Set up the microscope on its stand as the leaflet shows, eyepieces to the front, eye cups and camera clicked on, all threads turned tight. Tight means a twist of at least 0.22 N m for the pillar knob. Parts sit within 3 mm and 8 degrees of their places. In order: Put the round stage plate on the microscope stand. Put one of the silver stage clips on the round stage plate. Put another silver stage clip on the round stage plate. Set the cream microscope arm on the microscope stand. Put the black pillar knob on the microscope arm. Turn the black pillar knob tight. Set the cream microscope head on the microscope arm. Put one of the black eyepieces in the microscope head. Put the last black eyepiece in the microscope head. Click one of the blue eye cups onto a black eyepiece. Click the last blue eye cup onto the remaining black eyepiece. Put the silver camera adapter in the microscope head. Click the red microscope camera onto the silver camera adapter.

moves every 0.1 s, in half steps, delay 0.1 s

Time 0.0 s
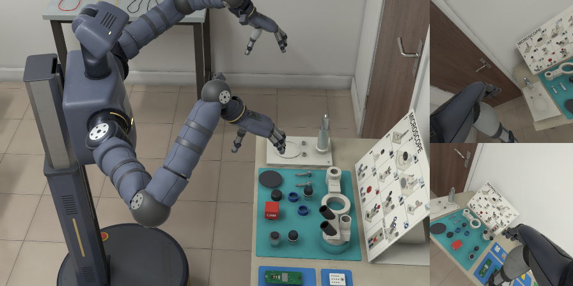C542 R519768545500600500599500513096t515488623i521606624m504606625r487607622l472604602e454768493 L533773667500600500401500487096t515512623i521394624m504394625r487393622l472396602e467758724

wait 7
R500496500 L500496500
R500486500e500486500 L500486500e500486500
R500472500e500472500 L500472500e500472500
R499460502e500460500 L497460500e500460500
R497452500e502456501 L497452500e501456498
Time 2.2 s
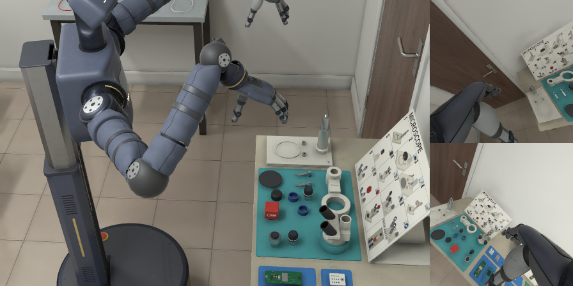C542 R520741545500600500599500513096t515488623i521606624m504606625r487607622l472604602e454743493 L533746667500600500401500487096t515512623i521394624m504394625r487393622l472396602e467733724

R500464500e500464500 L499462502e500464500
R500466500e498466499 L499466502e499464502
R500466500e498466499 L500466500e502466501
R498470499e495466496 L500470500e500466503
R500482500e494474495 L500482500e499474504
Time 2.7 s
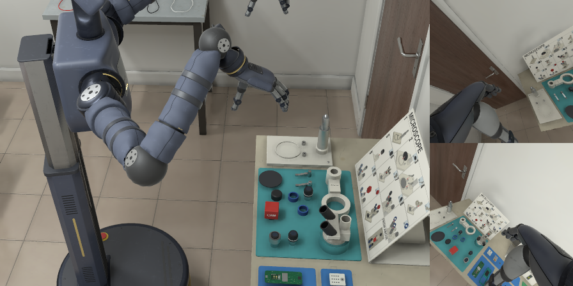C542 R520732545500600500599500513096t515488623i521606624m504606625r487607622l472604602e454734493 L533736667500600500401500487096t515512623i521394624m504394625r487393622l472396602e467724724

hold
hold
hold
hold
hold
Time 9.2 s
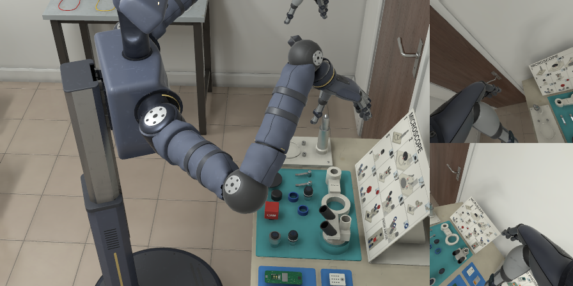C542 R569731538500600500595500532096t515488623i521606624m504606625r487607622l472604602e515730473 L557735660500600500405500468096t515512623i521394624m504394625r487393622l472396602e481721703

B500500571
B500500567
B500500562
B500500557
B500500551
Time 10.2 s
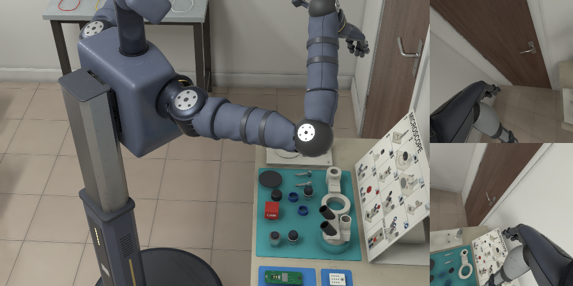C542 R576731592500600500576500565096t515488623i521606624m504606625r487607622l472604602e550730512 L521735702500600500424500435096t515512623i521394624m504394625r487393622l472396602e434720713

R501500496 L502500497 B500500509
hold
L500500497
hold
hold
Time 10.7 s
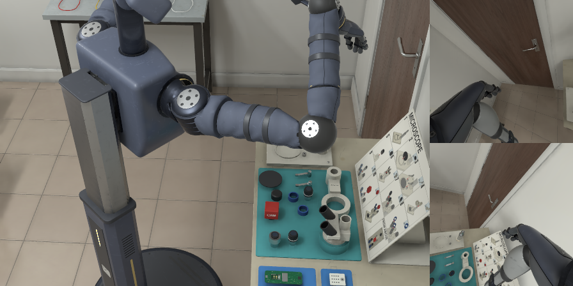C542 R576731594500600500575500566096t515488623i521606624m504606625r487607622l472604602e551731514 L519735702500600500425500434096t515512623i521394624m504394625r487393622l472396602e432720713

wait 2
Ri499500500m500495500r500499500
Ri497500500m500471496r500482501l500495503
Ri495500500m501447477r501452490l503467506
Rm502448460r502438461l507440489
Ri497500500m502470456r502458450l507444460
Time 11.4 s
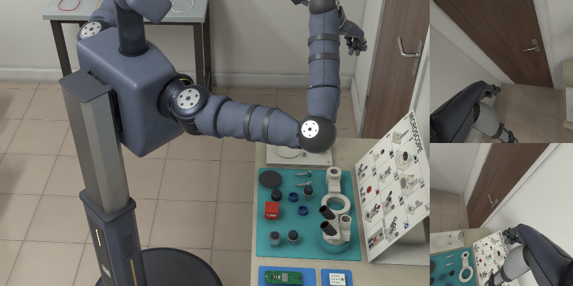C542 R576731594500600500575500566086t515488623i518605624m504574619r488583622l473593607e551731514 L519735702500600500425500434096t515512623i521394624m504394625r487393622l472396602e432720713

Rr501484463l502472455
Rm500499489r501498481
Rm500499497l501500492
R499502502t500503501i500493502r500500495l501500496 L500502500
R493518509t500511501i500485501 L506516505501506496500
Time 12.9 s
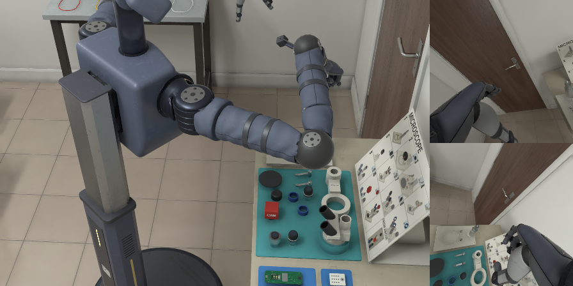C542 R568772605499600497571503571024t516519612i517573607m506543573r490540565l478539559e550741510 L526762707526597498407525472096t515512623i521394624m504394625r487393622l472396602e416744721

R468600521500496500500e505514509 L503558505502532481500
R467598519499494502500 L503558505502530481500
R464598520499494502500 L502560504502530481500
R461598520499494502500 L502560504502532481500
R459598519499494502500 L502562507502532481500
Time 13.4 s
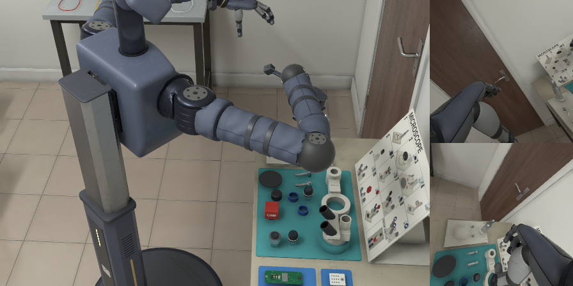C542 R558801611498600496567505574029t516516607i516578608m506543574r490540566l478539559e553748515 L527779707542590489409542503096t515512623i521394624m504394625r487393622l472396602e406759720

R458598518499494502500 L504562508503530480500
R456596516498496499500 L503564505503530480500
R456594516498496499500e512540543 L503566505505530481500
R456594516499496502500e509542543 L503566505504530482500
R456594516499496502500e506548541 L505562504502528484500
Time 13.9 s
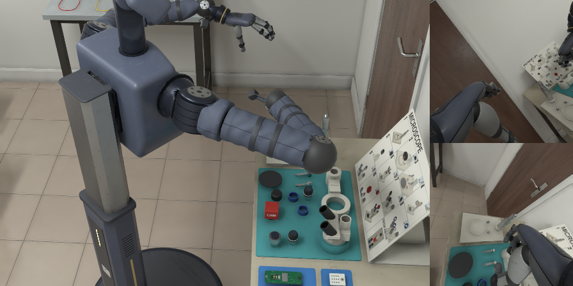C542 R548824616497600494563507577029t516516607i516578608m506543574r490540566l478539559e555756523 L528794709552583480421555525096t515512623i521394624m504394625r487393622l472396602e407773716

R456592514499496502500e500554541 L505558504502524484500
R461584510500496500500e497550536 L503550502503520487500
R469574506500496500500 L503540502502516491500
R481562505 L502522501502510494500
R490550503 L500510500
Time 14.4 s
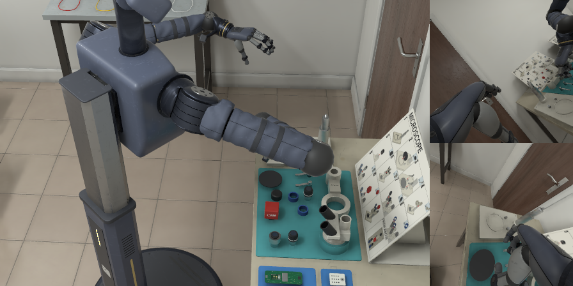C542 R538847619497600493560508579029t516516607i516578608m506543574r490540566l478539559e556769533 L530808709556577469435564541096t515512623i521394624m504394625r487393622l472396602e415786709

R497528500
R498510499
hold
hold
hold
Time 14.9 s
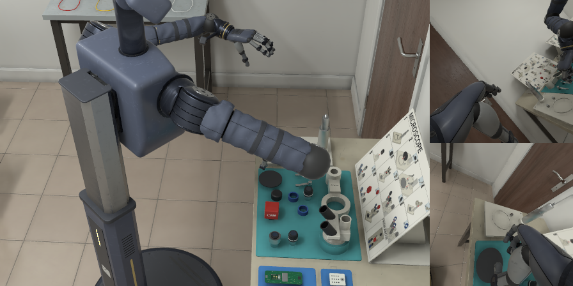C542 R537855620496600493560508579029t516516607i516578608m506543574r490540566l478539559e555773535 L530809709557576469437565543096t515512623i521394624m504394625r487393622l472396602e416787708

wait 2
Rt491497507
Rt489491507
Rt489491506
Rt490491504
Rt493493503
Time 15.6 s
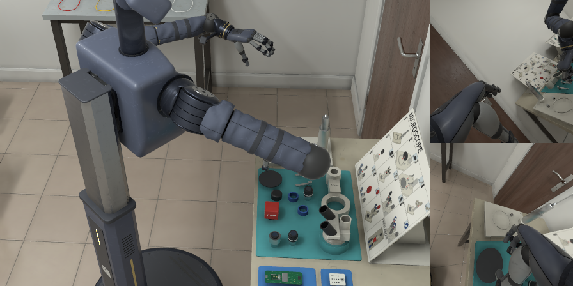C542 R537854620496600493560508579039t503506615i516578608m506543574r490540566l478539559e555773535 L530809709557576469437565543096t515512623i521394624m504394625r487393622l472396602e416787708

Rt495494503
Rt497494503
Rt498494502
Rt498493501
Rt498493500
Rt498493500
Rt499494500
R500502500t504498501
R500512500t501497500
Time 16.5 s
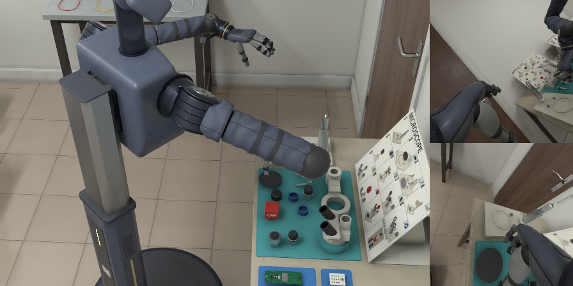C542 R537854620496600493560508579057t495488619i516578608m506543574r490540566l478539559e555773535 L530809709557576469437565543096t515512623i521394624m504394625r487393622l472396602e416787708

R503524500497500500500t499497499
R503530500t498499499
R501532498t498499499
R501532498t499499499
R501532498t500499500
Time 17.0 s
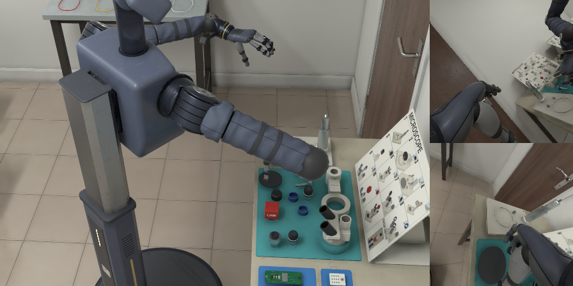C542 R537860619496600491560509579059t495487619i516578608m506543574r490540566l478539559e554776536 L530809709557576469437565543096t515512623i521394624m504394625r487393622l472396602e416787708

R501532498500502500500t501499500e498510512
R501530498t501499500e498508512
R500524497t499499499e496510505
R497518495e494510501
R497510495t500499500e496506499
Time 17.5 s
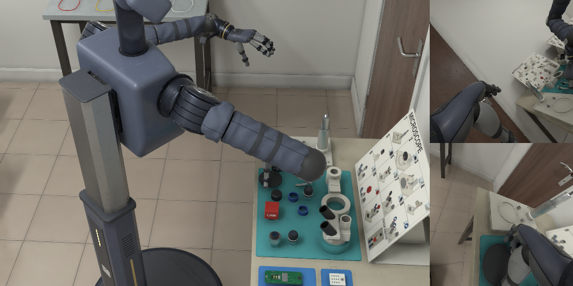C542 R537868619496600491561509579061t495485618i516578608m506543574r490540566l478539559e553779538 L530809709557576469437565543096t515512623i521394624m504394625r487393622l472396602e416787708

Rt502499501e498502499
hold
Rt499500500
Rt499507502
Rt500505502
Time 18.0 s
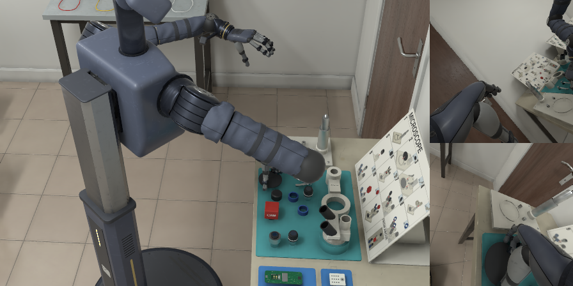C542 R537870618496600491561509579060t495485618i516578608m506543574r490540566l478539559e552780538 L530809709557576469437565543096t515512623i521394624m504394625r487393622l472396602e416787708

Rt502510503
Rt501510503
Rt500510503
Rt501510503
Rt501510503
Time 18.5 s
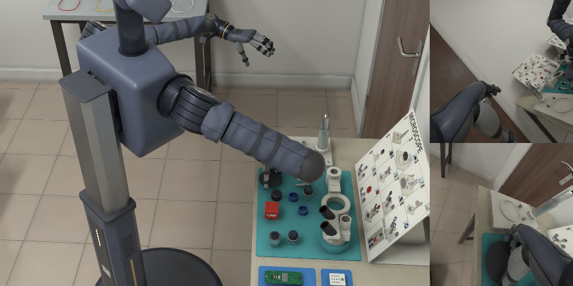C542 R537870618496600491561509579055t495492621i516580608m506543574r490540566l478539559e552780538 L530809709557576469437565543096t515512623i521394624m504394625r487393622l472396602e416787708

hold
Rt502508502
hold
hold
R500488500
R500472503
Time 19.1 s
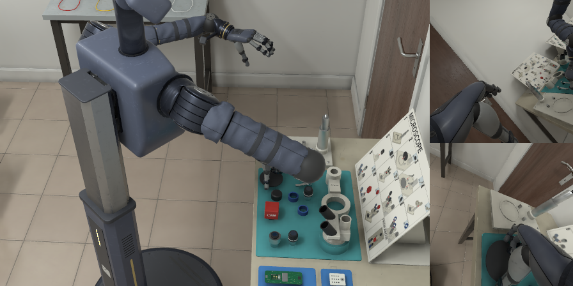C542 R537869618496600491561509579053t495494621i515581608m506543574r490540566l478539559e553780538 L530809709557576469437565543096t515512623i521394624m504394625r487393622l472396602e416787708

R508458516498500499500
R515452530497500500500
R525454553 L500500500
R532462572496500502500
R540472585e513486574
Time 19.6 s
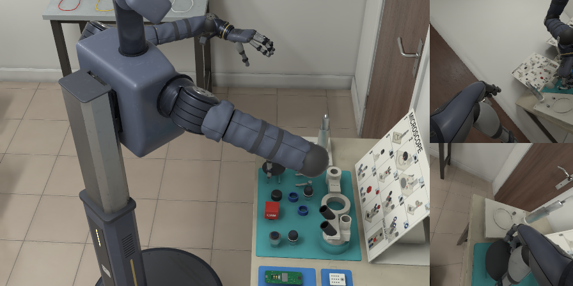C542 R540860624496599490561510579053t496494621i515581608m506543574r490540566l478539559e555776541 L530809709557576469437565543096t515512623i521394624m504394625r487393622l472396602e416787708

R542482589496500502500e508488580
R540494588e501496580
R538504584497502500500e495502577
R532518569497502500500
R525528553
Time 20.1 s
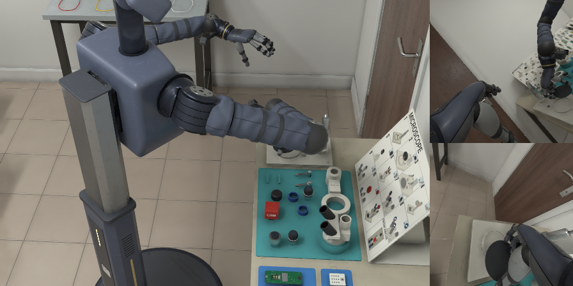C542 R551856647494599486561514578053t496494621i515581608m506543574r490540566l478539559e556774561 L530809709557576469437565543096t515512623i521394624m504394625r487393622l472396602e416787708

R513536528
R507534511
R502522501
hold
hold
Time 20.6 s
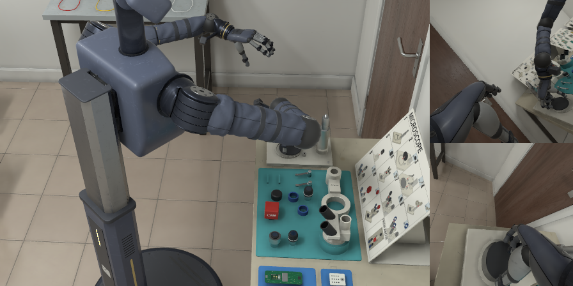C542 R555864655494599486561515578046t497500623i516578608m506543574r490540566l478539559e553778569 L530809709557576469437564543096t515512623i521394624m504394625r487393622l472396602e416787708

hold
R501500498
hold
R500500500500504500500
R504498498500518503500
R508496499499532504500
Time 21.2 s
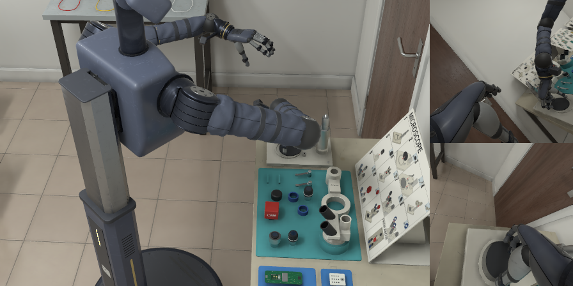C542 R555864654494599486563515576045t497501623i516578608m506543574r490540566l478539559e553779569 L530809709557576469437565543096t515512623i521394624m504394625r487393622l472396602e416787708

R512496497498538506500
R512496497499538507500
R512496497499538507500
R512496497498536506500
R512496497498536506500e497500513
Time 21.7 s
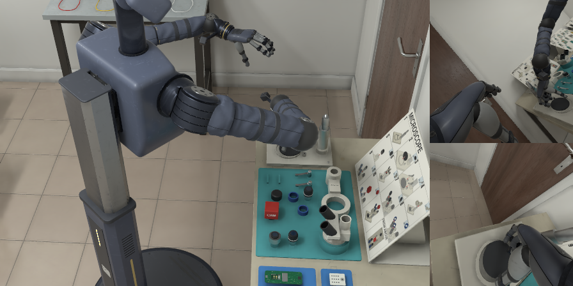C542 R557863654483598489584520550045t497501623i516578608m506543574r490540566l478539559e552781571 L530809709557576469437565543096t515512623i521394624m504394625r487393622l472396602e416787708

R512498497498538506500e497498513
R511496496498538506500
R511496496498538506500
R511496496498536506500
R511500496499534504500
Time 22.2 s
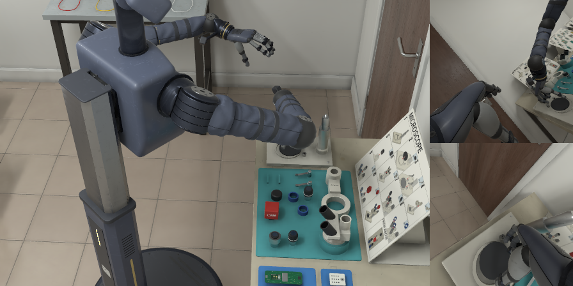C542 R560862653476597495594525522045t497501623i516578608m506543574r490540566l478539559e551781574 L530809709557576469437565543096t515512623i521394624m504394625r487393622l472396602e416787708

R508510496499528504500
R504518498500518503500
R500518500499508502500
R498512499
R496506499500500500500
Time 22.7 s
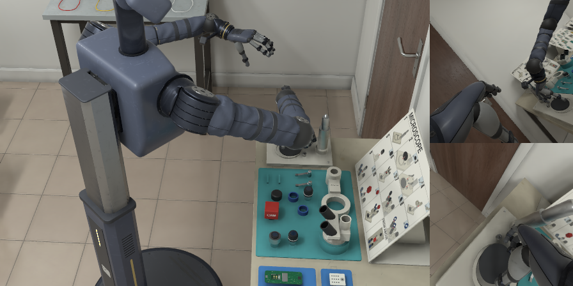C542 R561865653471596499596529501045t497501623i516578608m506543574r490540566l478539559e549784576 L530809709557576469437565543096t515512623i521394624m504394625r487393622l472396602e416787708

R493504499
R491502498
R491500498
R491500498
R491500498
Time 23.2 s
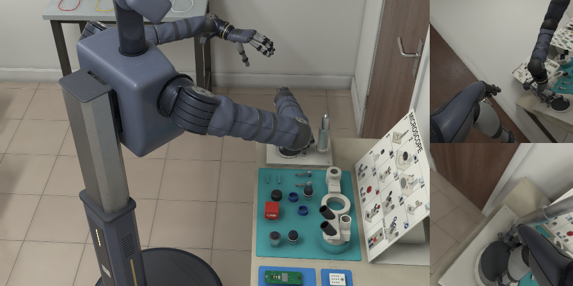C542 R560866652472596500596528501045t497501623i516578608m506543574r490540566l478539559e548785576 L530809709557576469437565543096t515512623i521394624m504394625r487393622l472396602e416787708

R491500498
R494500498
R494500498
R496500499
hold
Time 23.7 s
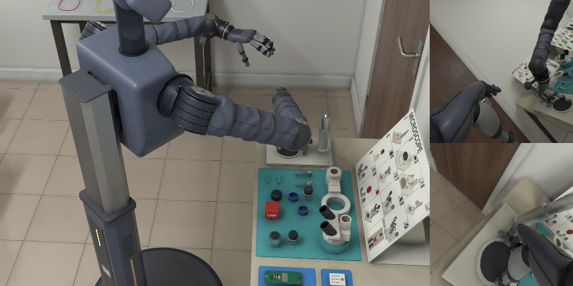C542 R558866652472596500596528501045t497501623i516578608m506543574r490540566l478539559e548785575 L530809709557576469437565543096t515512623i521394624m504394625r487393622l472396602e416787708

R497500500
hold
hold
hold
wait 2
R500476500
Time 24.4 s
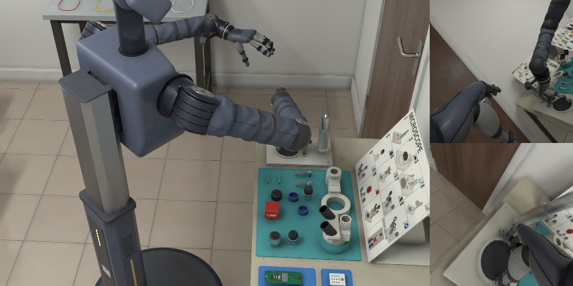C542 R557866652472596500596528501045t497501623i516578607m506543574r490540566l478539559e548785575 L530809709557576469437565543096t515512623i521394624m504394625r487393622l472396602e416787708

R500450500e517474491
R502426497500498500500e524462486
R503414492500494497500e526458480
R506406487500490497500e527456476
R506408482498484496500e526454470
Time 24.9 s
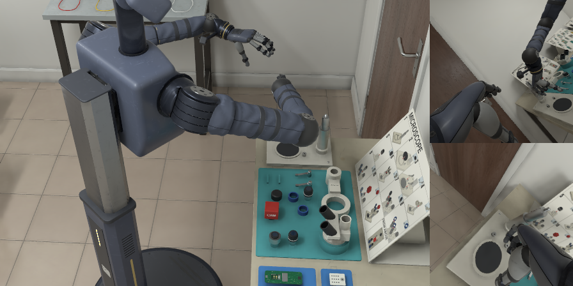C542 R558849651473596499596527504045t497501623i516578608m506543574r490540566l478539559e553778572 L530809709557576469437565543096t515512623i521394624m504394625r487393622l472396602e416787708

R510412475498478493500e525454461
R510420467499472492500e523456455
R513436464499472492500
R513452467499474492500
R511464473498476493500
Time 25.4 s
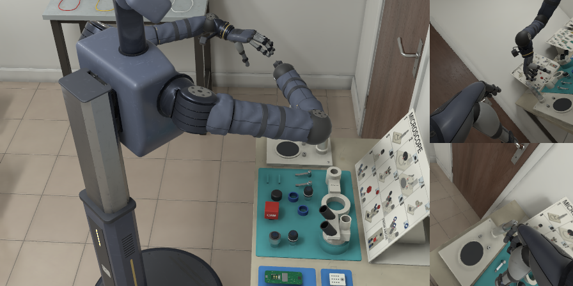C542 R561828642482598493594519527045t497501623i516578608m506543574r490540566l478539559e559765559 L530809709557576469437565543096t515512623i521394624m504394625r487393622l472396602e416787708

R507472478498480496500
R506484487500490497500
hold
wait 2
Ri500501502
Rt504497500i499507510
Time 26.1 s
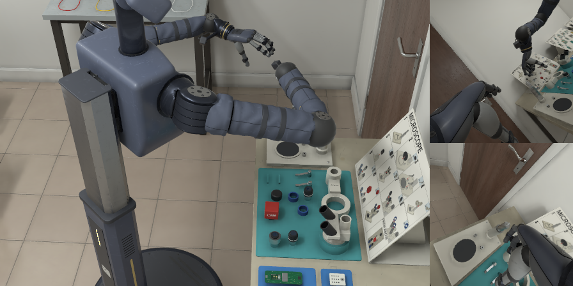C542 R563824639485598491592517535045t497501623i516578608m506543574r490540566l478539559e560763555 L530809709557576469437565543096t515512623i521394624m504394625r487393622l472396602e416787708

Rt510492501i498517516
Rt513489500i499521513
Rt510491500i501515506
Rt509494499i502509500
Ri501504499
